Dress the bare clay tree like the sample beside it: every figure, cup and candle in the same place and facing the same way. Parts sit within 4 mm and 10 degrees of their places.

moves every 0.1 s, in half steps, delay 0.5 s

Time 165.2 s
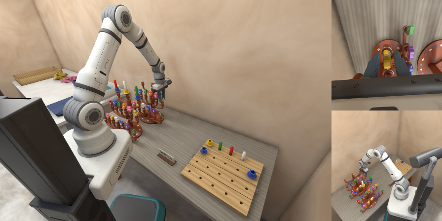C532 R484623483500600500439500421029e451497427

R556534417498502499500
R558536413498502499517
R559534412
R559534412
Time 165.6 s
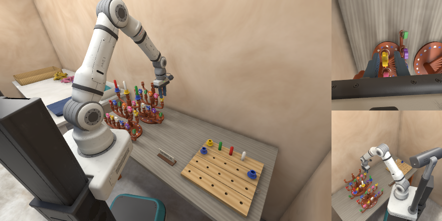C532 R488616477500600500439500421029e450492421

R559536412500502500500
R556538412
R558536413
R558534413498500499500
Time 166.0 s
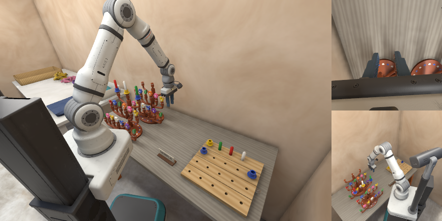C532 R501623459500600500438500422036e458492415

R558534413498502499500
R558536413
R558538413
R558538413
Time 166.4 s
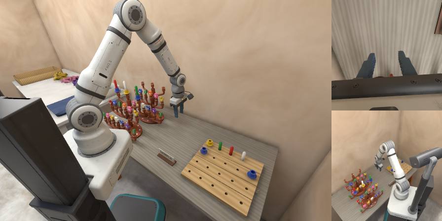C532 R513631440500600501437500422046e468495408

R559536412498502499500
R556534417
R550536425
R537536445
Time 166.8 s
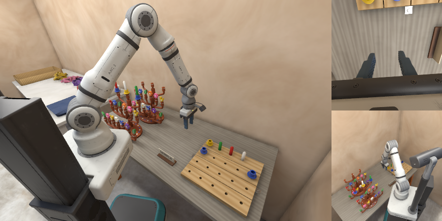C532 R526639421500600500437500423046e480500400

R518534471
R506522490
R501508498
hold
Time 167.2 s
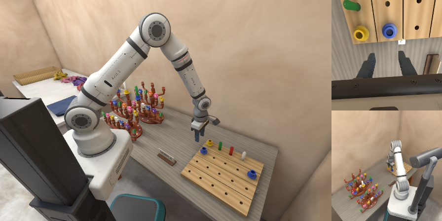C532 R538647402500600500436500423046e490507390

hold
R500522500
R500540500
R502544501
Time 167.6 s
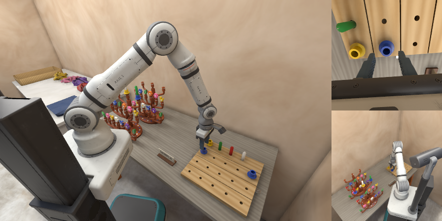C532 R542653396500600500436500423046e496513386

R502534501
R500518500
hold
hold
R500498500500500500460
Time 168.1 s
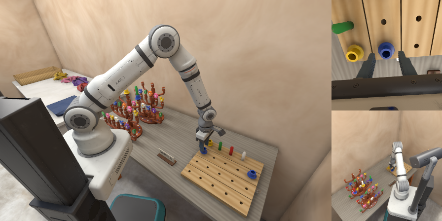C532 R542658396500600500436500423046e499517387

R500500500500500500460
R500500500500500500460
R499500502500500500461
hold
hold
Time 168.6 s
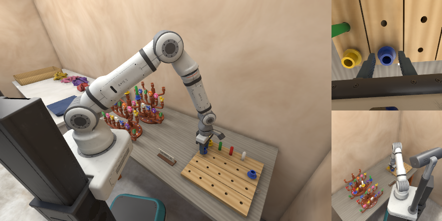C532 R542663396500600500436500423046e501520387

R500496500
R500476500
R497456501
R486444515
